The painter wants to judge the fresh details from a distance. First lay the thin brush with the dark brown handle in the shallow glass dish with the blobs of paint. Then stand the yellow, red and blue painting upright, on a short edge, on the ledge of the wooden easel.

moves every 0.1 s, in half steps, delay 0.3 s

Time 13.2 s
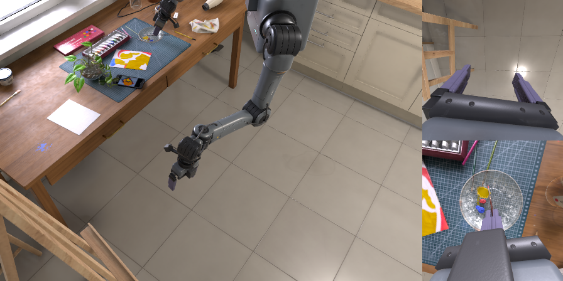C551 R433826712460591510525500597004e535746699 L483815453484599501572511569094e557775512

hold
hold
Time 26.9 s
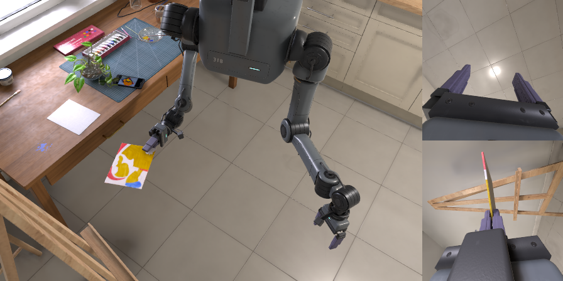C551 R443813483452500412500600500007e490753599 L619815398493599486465511593094e594775490

B526487554
B524487549
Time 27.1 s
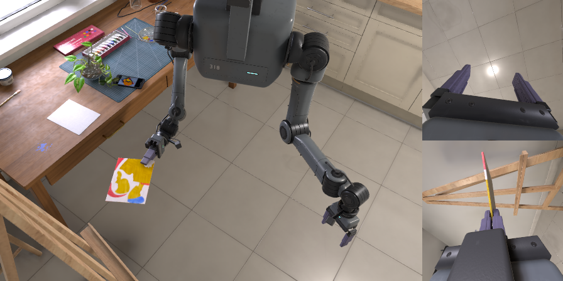C551 R444813467461500408500600500007e479753586 L627815400495599485456511589094e593775489

B521488543
B517490537
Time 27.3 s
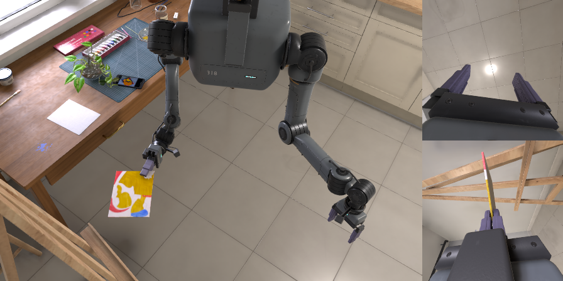C551 R445813453470500405500600500007e469753575 L634815404496599485448511585094e592775489

B514492531
B511494524
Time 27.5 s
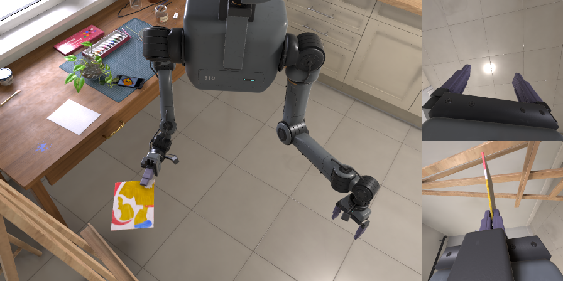C551 R447813445475500403500600500007e461753565 L638815406497599485443511581094e591775489

B508495517
B505497510
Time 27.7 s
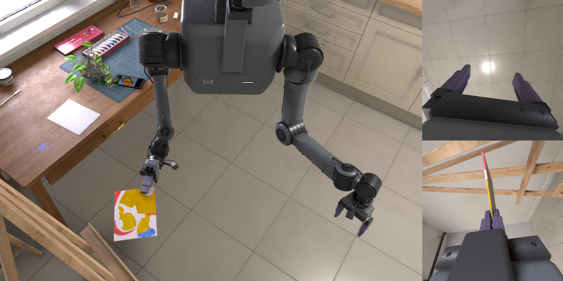C551 R449813435482500402500600500007e456753557 L642815409498599484437511577094e589775488

hold
hold
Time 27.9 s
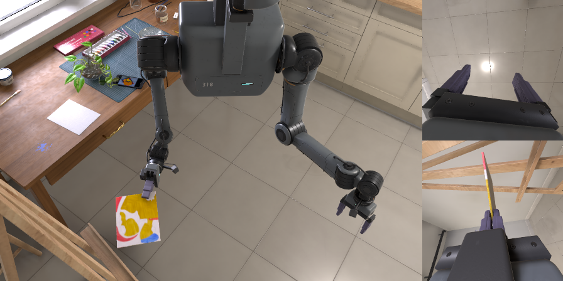C551 R450813430485500401500600500007e453753552 L644815411498599484435511575094e589775488

R500500500501500502500
R498496492508496511500
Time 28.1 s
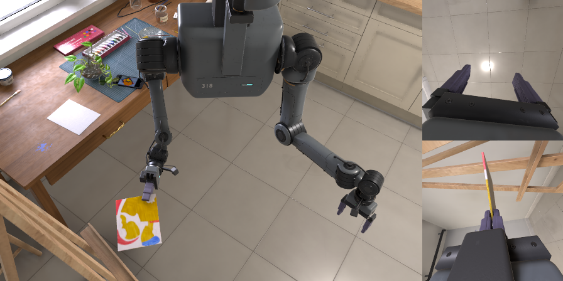C551 R450813428487500401500600500007e451753549 L645815412499599484434511574094e589775488

R493492483517492525500
R489490474528486540500
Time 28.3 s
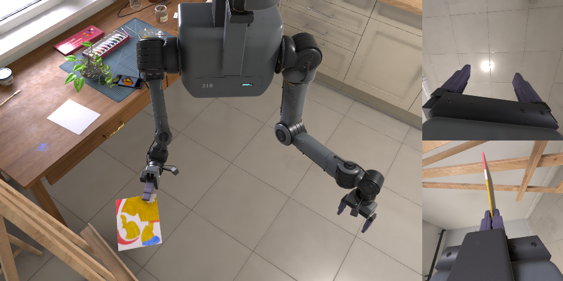C551 R451813429486500401500600500007e451753549 L645815412499599484434511574094e589775488

R486490469534482548500
R484488465536478551500
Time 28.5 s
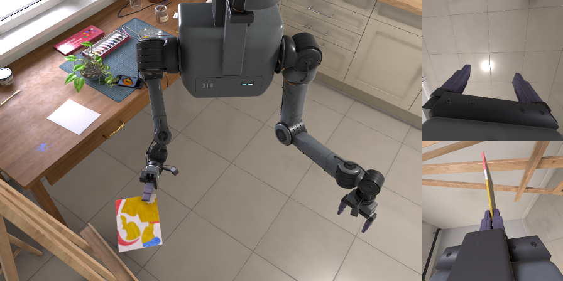C551 R450812427488504401494600505007e450752550 L645815412499599484434511574094e589775488

R487486466536476551500
R487486466534472552500
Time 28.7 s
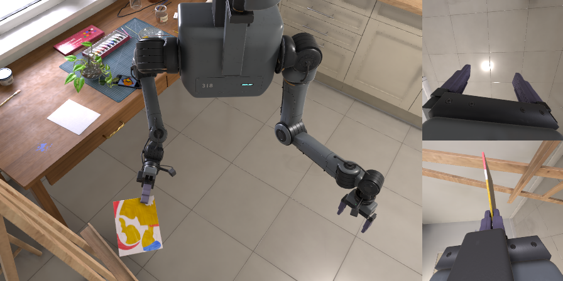C551 R449811424493515401477596516007e443751550 L645815412499599484434511574094e589775488

R488486468533468550500
R485486467531464547500
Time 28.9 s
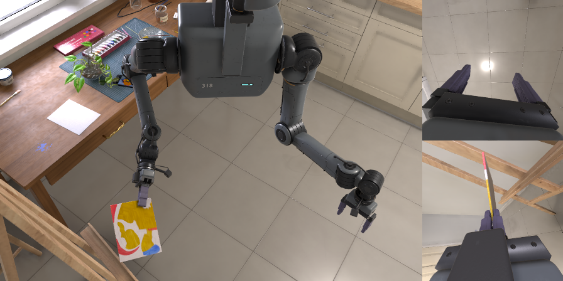C551 R447810420497528404457586526007e434748548 L645815412499599484434511574094e589775488

R484486470530462545500
R484486470529458543500
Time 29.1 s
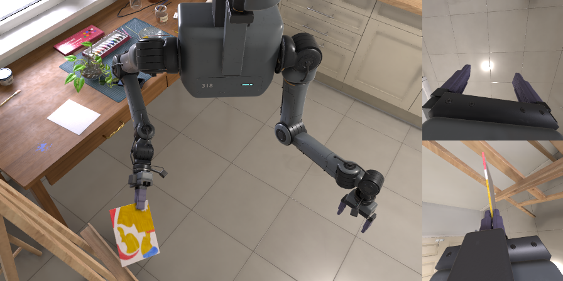C551 R446809417501541409438572531007e425746545 L645815412499599484434511574094e589775488

R488484468529454541500e393446400
R488484468527450538500e398434384
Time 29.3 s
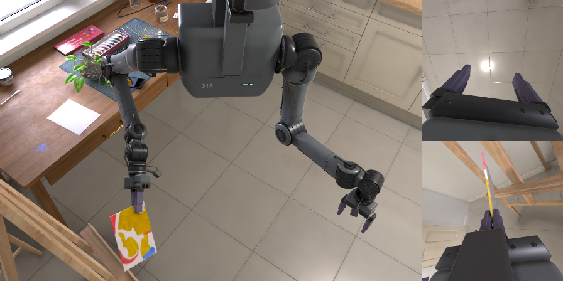C551 R444807413505552415422556529007e415744540 L645815412499599484434511574094e589775488

R486484469528448535500
R485486472526446532500
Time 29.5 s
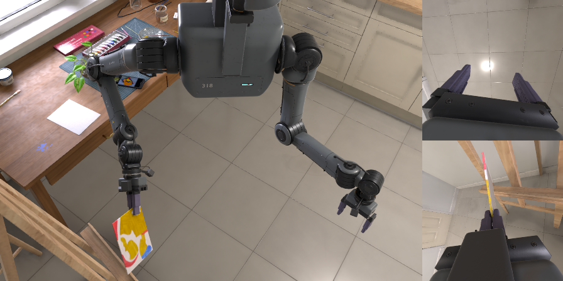C551 R443806410510563423410539521007e405739532 L645815412499599485434511574094e589775488

R485486472524446528500
R487486475522448525500
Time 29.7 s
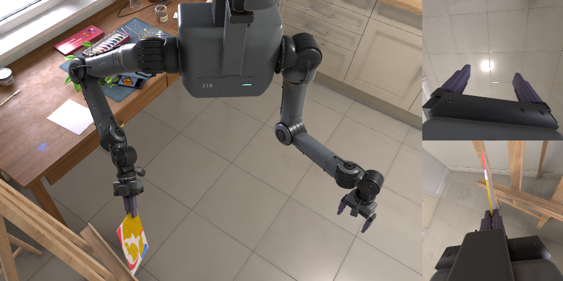C551 R441804407514572432403524505007e393732519 L645815412499599484434511574094e589775488

R486486478519450519500e491474419
R486486478519452515500e503502437
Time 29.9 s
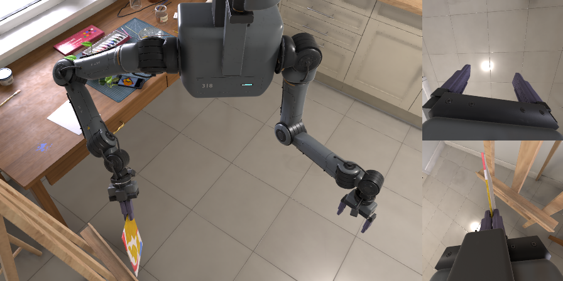C551 R440803405517578440401514491007e385724506 L645815412499599484434511574094e589775488

R487486480518450513500
R489486479517452511500
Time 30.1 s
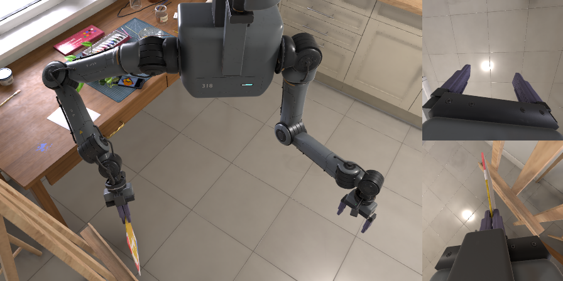C551 R438800401520586453405505468007e381718494 L645815412499599484434511574094e589775488

R493488483514462509500
R499492489510472506500
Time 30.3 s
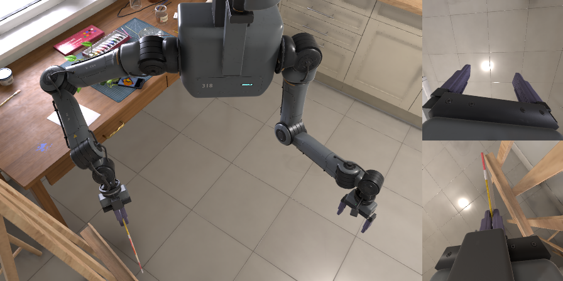C551 R437799399523589461411503455007e381717487 L645815412499599484434511574094e589775488

R500498496
R501500497502496499500
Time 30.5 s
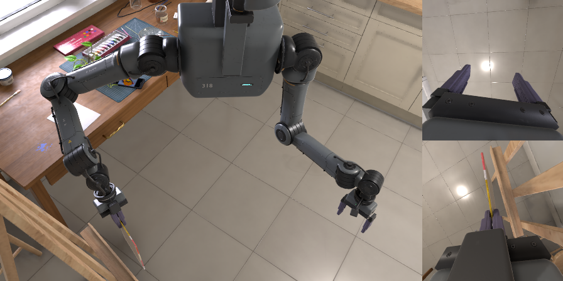C551 R435797397525593474423503437007e383720480 L645815412499599484434511574094e589775488

hold
R502500499500500500500
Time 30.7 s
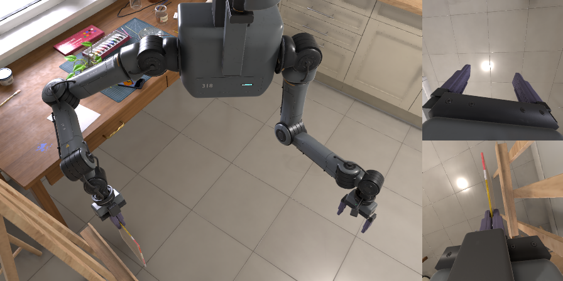C551 R435797396525595479429503430007e385722476 L645815412499599484434511574094e589775488

hold
hold
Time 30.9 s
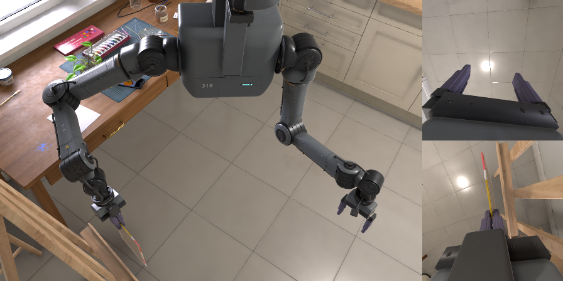C551 R434797396525595480429504430007e385723475 L645815412499599484434511574094e589775488

hold
R484504486
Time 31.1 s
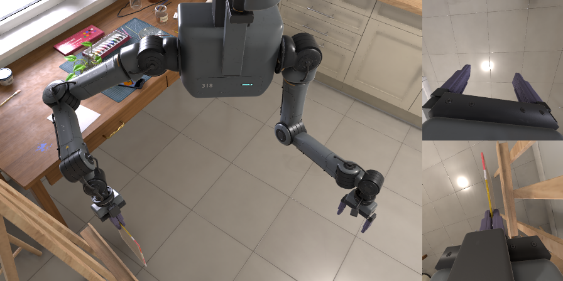C551 R435797396525595480429503430007e385723475 L645815412499599484434511574094e589775488

R464510469
R447516455501502497500
R442522449
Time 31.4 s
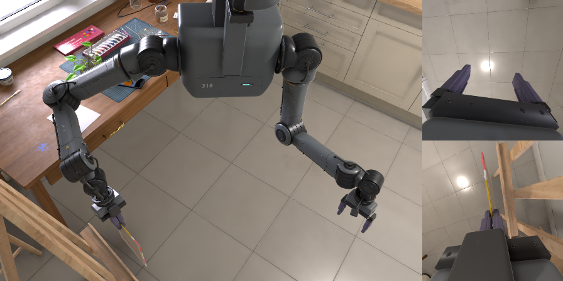C551 R435797396525595480429503430007e385723475 L645815412499599484434511574094e589775488

R454526459
R470526473
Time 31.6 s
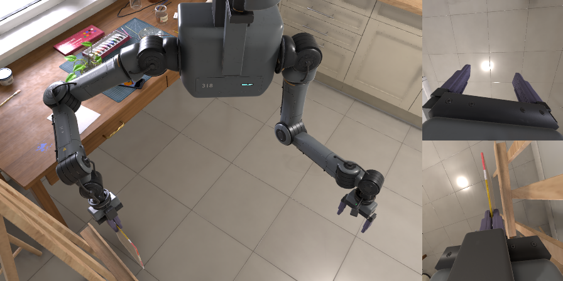C551 R431798392525595480429504430007e386724474 L645815412499599484434511574094e589775488

R487518489
hold
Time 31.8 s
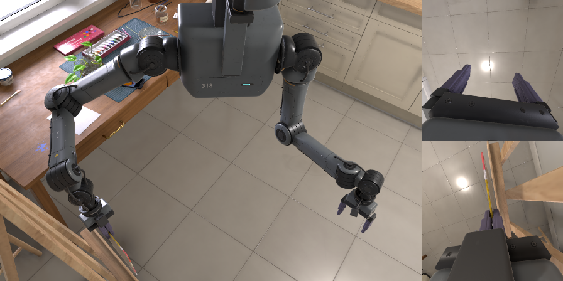C551 R424800387526594480429505430007e388726471 L645815412499599484434511574094e589775488

hold
hold
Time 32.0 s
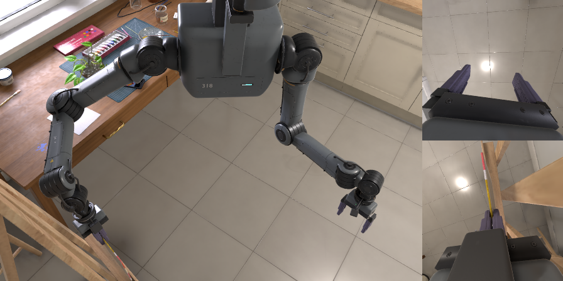C551 R421803384526594480429505430007e389727468 L645815412499599484434511574094e589775488

hold
hold
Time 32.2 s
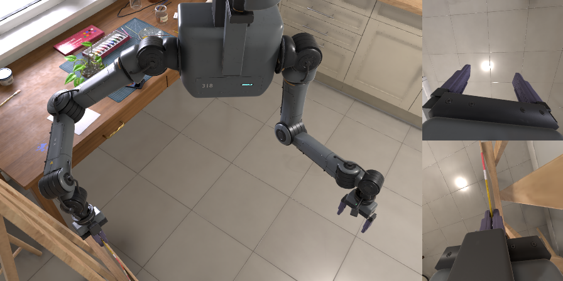C551 R420804384526594480429505430007e389728468 L645815412499599484434511574094e589775488

R499498498
hold
R501500497
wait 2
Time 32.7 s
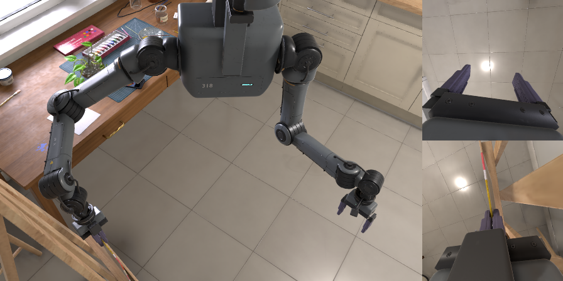C551 R420804383526594480428505430007e389728468 L645815412499599484434511574094e589775488

hold
R497500499
